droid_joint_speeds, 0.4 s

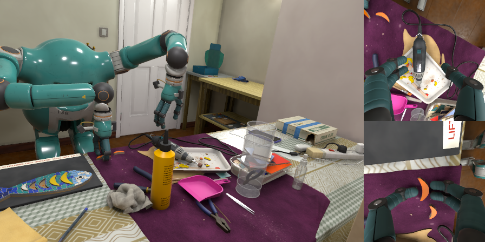R joints 106 35 -66 88 79 -94 -102, 526 6 3, 2 0 -100, -100 6 -2, 21, tips 0 -20 130, 12 18 131, -12 18 131. L joints 143 56 -116 69 -55 91 142, 590 227 145, -18 8 -98, -33 93 13, 69, tips 0 44 145, 12 -43 147, -12 -42 147. Torso joints 335. Base. Camera 1338 -272 450, -76 57 -32, 57 82 11

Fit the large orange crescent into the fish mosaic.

[0.00, 0.00, 0.00, 0.00, 0.00, 0.00, 0.00, 0.94, 0.000, 0.019, 0.000, 0.000, -0.017, 0.000, 0.000, -0.018, 0.000, 0.00, 0.00, 0.00, 0.00, 0.00, 0.00, 0.00, 0.45, 0.000, 0.000, 0.000, 0.000, 0.000, 0.000, 0.000, 0.000, 0.000, 0.000, 0.000, 0.000, 0.000]
